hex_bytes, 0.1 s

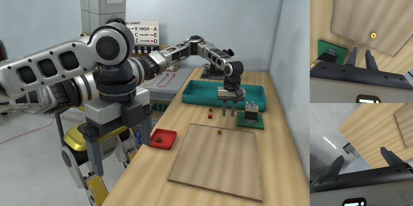R -68 270 360, 0 100 0, 69 0 73, 110. L 320 477 904, 0 100 0, -99 0 17, 26. Base. Camera 1369, -1 42 91, 100 3 0

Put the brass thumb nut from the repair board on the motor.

80080080080080080000087F86B8717FB7FE7EAC39800800800
